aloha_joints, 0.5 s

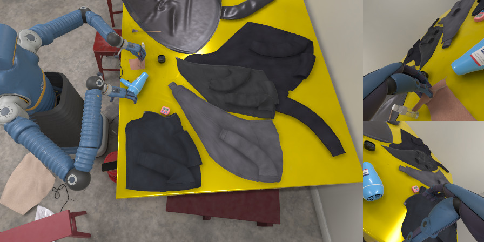R joints 95 46 -70 129 62 -98 75, 619 -131 962, 0 0 -100, 100 0 0, 116, tips 15 -27 139, 23 111 142, 6 111 142, -11 111 137. L joints 55 56 -45 127 34 -78 53, 700 267 820, 23 -1 -97, -97 6 -23, 0, tips 15 -35 143, 23 -51 142, 6 -50 142, -10 -45 138. Torso joints 230. Camera 923 -855 2292, 2 39 -92, 100 -6 0
[0.964, 0.974, -0.787, 2.212, 0.595, -1.366, 0.927, 0.00, 0.015, -0.035, 0.143, 0.023, -0.051, 0.142, 0.006, -0.050, 0.142, -0.010, -0.045, 0.138, 1.652, 0.810, -1.216, 2.253, 1.075, -1.713, 1.317, 1.00, 0.015, -0.027, 0.139, 0.023, 0.111, 0.142, 0.006, 0.111, 0.142, -0.011, 0.111, 0.137, 0.230]

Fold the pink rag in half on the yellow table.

[0.818, 1.046, -0.772, 2.337, 0.342, -1.276, 1.074, 0.00, 0.016, -0.045, 0.143, 0.022, -0.044, 0.140, 0.006, -0.047, 0.140, -0.010, -0.044, 0.138, 1.651, 0.809, -1.217, 2.251, 1.074, -1.713, 1.316, 1.00, 0.015, -0.027, 0.139, 0.023, 0.111, 0.142, 0.006, 0.111, 0.142, -0.011, 0.111, 0.137, 0.230]
